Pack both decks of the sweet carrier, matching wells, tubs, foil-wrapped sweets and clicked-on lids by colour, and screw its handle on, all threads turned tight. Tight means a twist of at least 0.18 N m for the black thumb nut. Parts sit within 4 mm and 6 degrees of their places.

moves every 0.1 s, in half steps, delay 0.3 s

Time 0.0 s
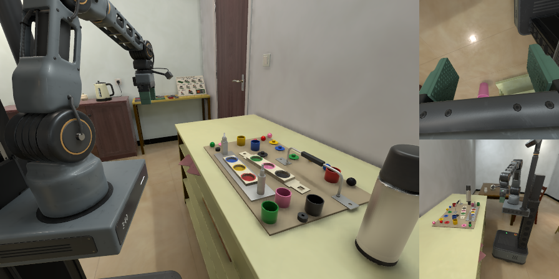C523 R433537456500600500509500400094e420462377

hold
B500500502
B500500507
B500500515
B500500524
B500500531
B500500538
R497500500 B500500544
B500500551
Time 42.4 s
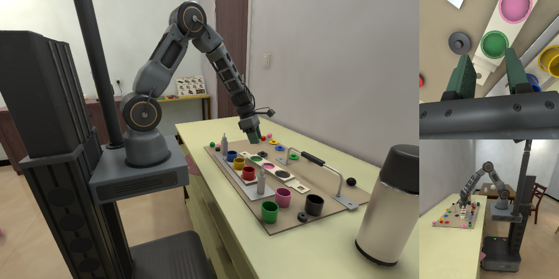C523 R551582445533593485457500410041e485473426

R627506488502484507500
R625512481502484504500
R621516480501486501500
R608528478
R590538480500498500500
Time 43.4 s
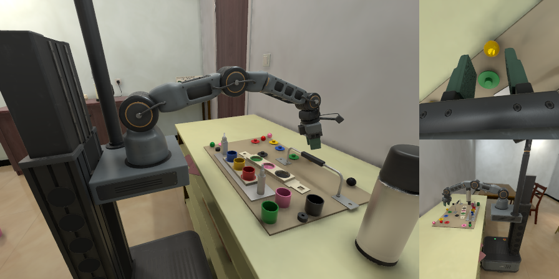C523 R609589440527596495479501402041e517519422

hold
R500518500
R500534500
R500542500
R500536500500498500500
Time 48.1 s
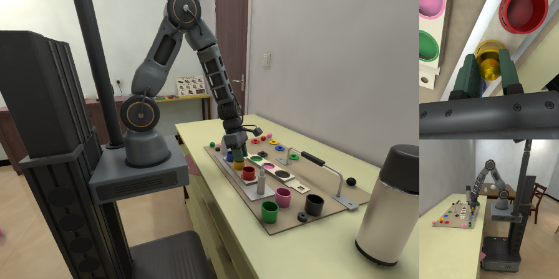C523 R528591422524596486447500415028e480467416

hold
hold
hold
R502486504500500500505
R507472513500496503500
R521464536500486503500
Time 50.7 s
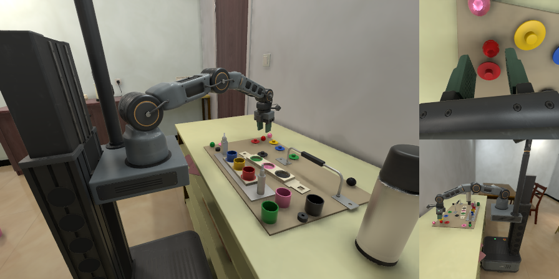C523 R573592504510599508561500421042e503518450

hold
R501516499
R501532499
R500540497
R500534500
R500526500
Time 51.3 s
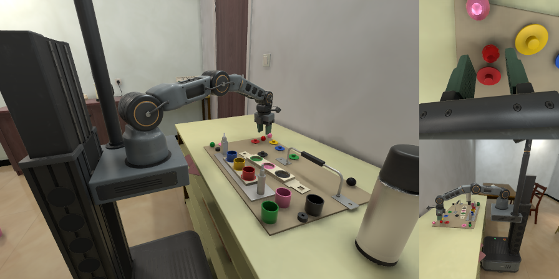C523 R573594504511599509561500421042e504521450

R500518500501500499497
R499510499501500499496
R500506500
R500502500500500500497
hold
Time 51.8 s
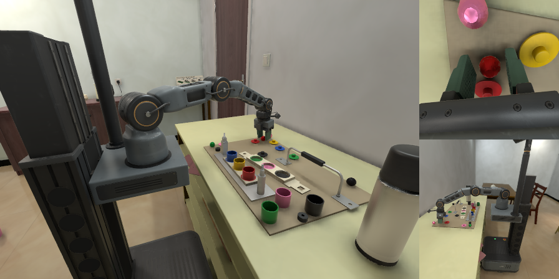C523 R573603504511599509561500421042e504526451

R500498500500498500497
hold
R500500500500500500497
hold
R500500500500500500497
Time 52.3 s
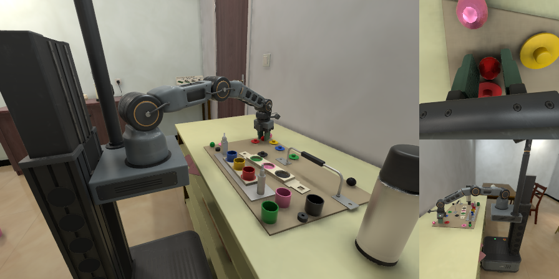C523 R573603504511599509561500421032e504526451

hold
hold
R500480500
R498458496500502500500
R491432475500504500500
R482418450500508500500
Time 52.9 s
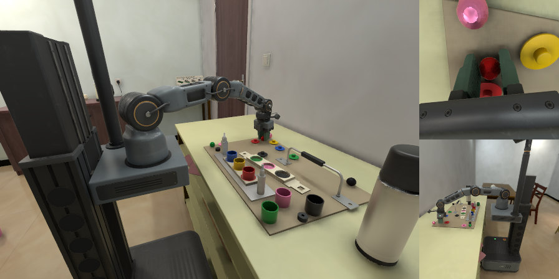C523 R573603504511599509562500421028e504526451

R471424423500510500500
R460444402499512501500
R456466390499512501500
R454478382500514500500
R454490382499514501500
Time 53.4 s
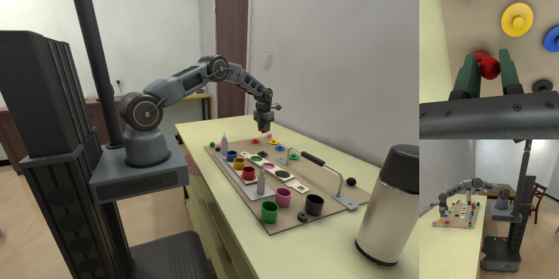C523 R569587495512599509558500418028e501503445

R453496384499514501500
R454500382499516501500
R453500381499516501500
R453500381499514501500
R454500382500514500500
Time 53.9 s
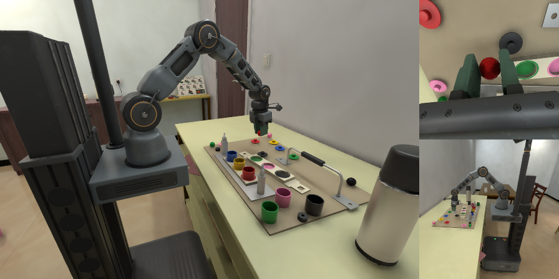C523 R557582465513599507547500412028e492481430

R454502382500514500500
R454504382499512501500
R454506382499508501500
R456510387497506500500
R462520401
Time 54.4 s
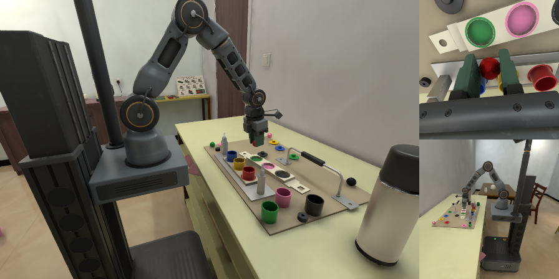C523 R545582434514599506535501406028e484470415

R469532422
R483538454500500500500
R494536483
R501520499
hold
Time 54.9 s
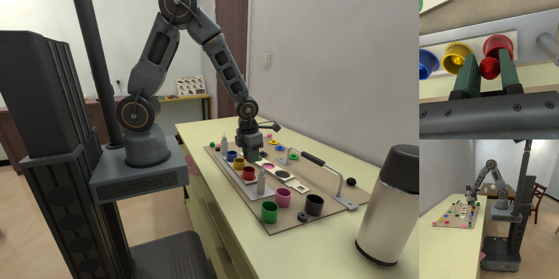C523 R534586408514599504531500405028e481466404

R501500499
hold
R500500500500500500509
R500502500
R499504501
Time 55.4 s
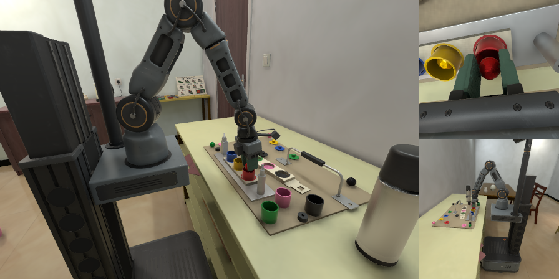C523 R533591405514599504531500405028e484468403

R500504500
hold
hold
hold
hold
hold
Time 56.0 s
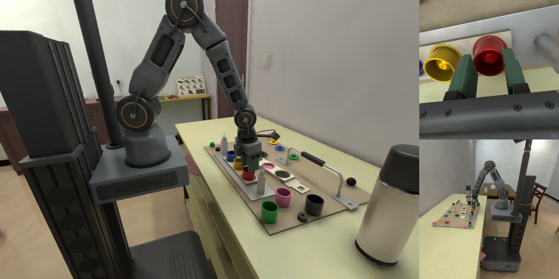C523 R533591406514599504531500405037e485469403

R503484506500500503497
R510470512
R528464535
R546470560499500501496
R563478582499500504500
R571486591499500507500
R574492597499500507500
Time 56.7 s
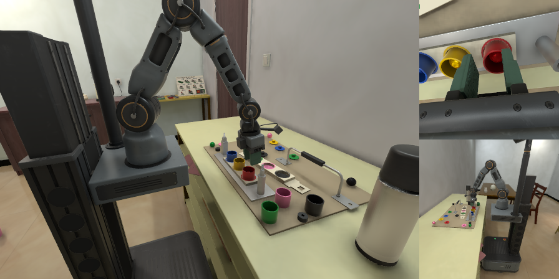C523 R537586411513599504531500405033e482467405

R574496597497500506500
R574498597497500506500
R574500597499500507500
R574504597499500507500
R574508597500500506500
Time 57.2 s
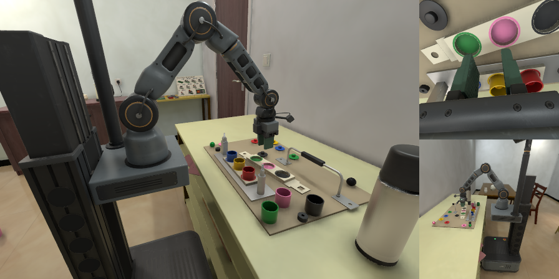C523 R556583435507600502530500405033e491475416

R575514595499498504500
R572520593499498504500
R565534583
R553544566
R532546539
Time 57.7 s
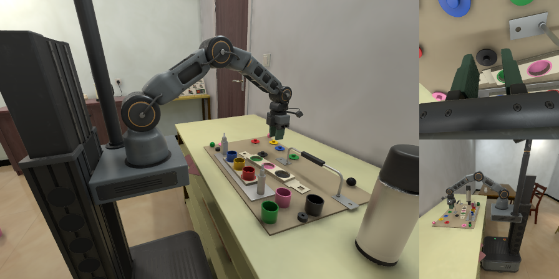C523 R575584460500600500531500405033e504494429

R513540515
R504522501
hold
R501500499
hold
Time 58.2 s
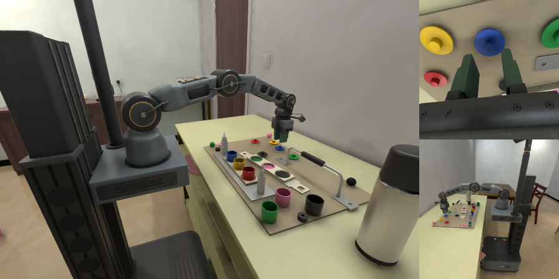C523 R584594472500600500531500405033e512519437

R500502500
R500514500
R500526500
R501532499
R503530500
R500524500
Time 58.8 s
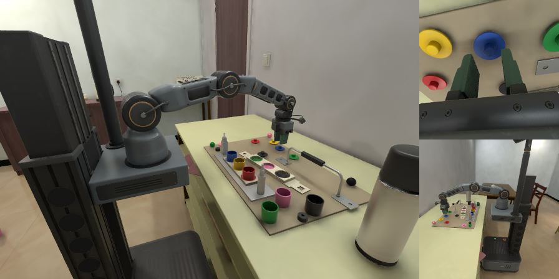C523 R584597472500600500531500405033e512520437

R500518500
hold
R500502500
hold
R500500500500502500476
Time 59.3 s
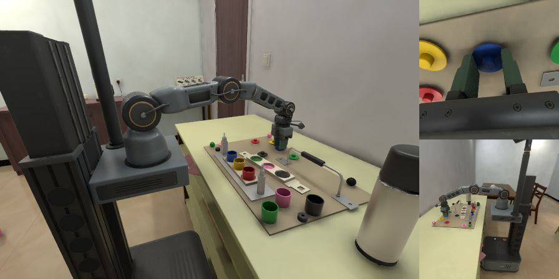C523 R585603472500600500531500405033e513525437

R500502500
hold
hold
hold
hold
hold
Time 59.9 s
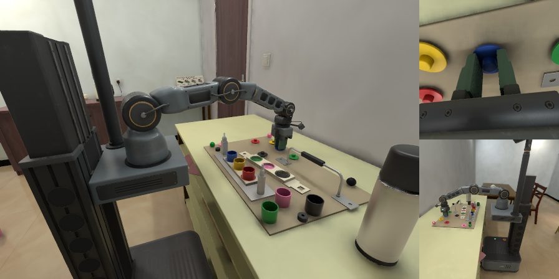C523 R585603472500600500530500405019e513526437

hold
R500480500
R496456499
R477426489
R454412476
R427420464
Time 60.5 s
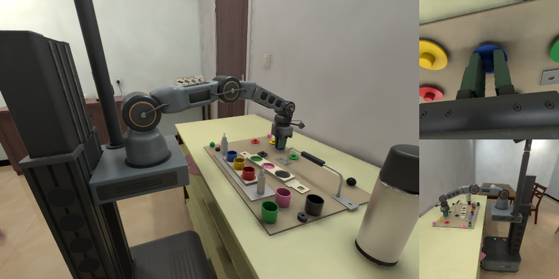C523 R585601472500600500530500405016e513525437

R407444453
R392466448
R387480442500498503500
R384492443
R384498443
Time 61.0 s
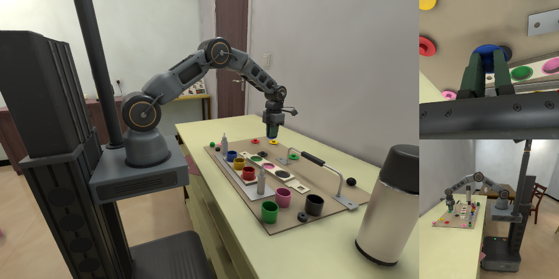C523 R568583464501600500530500405016e503494432

R384504443
R384508443
R392514448
R407520453
R438530469
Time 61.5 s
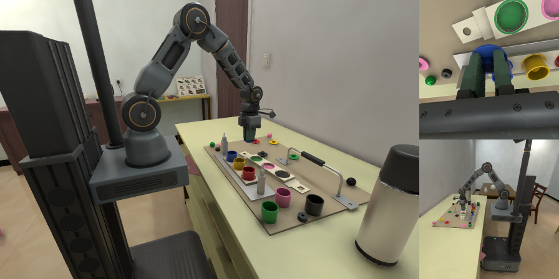C523 R537582449500600501531501405016e486473424

R470534485
R493524496
R499510499
hold
hold
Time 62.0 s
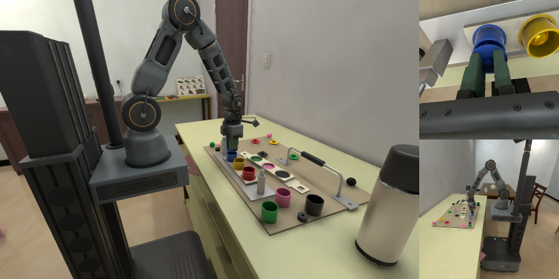C523 R520588441499600500531500405016e479467420

R501504501
R500510500
R500512500
R500512500501500499500
R500514500
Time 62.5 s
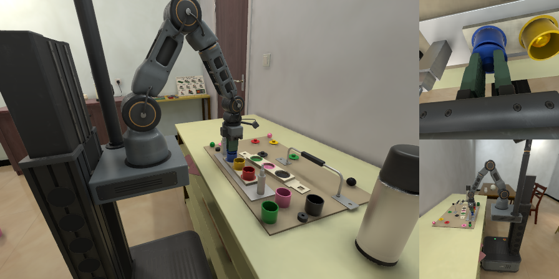C523 R520589441499600500531500405016e480468421

R500518500
R500520500
R500524500
hold
hold
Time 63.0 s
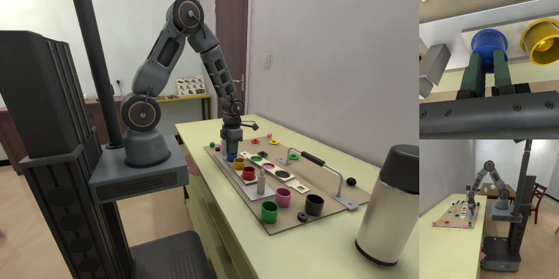C523 R520592441500600501531501405016e481469422

R500512500
R500502500
R500500500
hold
hold
R500500500500500500511
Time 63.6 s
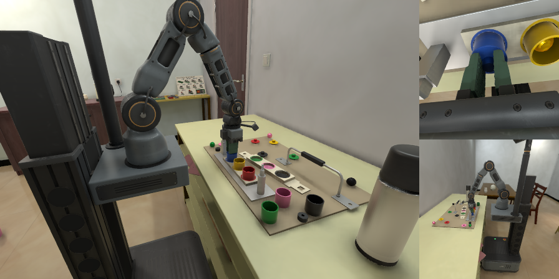C523 R520592441500600501531501405016e481469422

hold
hold
hold
hold
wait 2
R500484500
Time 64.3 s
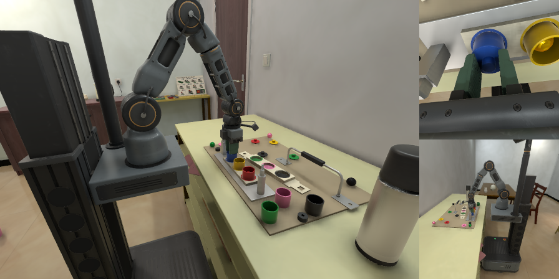C523 R520592441500600501531501405027e481469422

R503468503500500500507
R515462514
R536466529500500497500
R562472551500500494500
R584478568503502491500
R597486578504500490500
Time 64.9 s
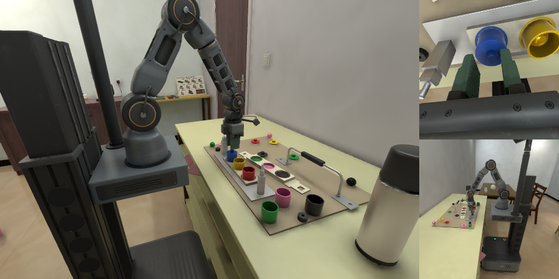C523 R522586443500600501531501405034e478467420

R601492579504500490500
R601496582504500487500
R603500583504500487500
R603502583504500487500
R604506582504500487500
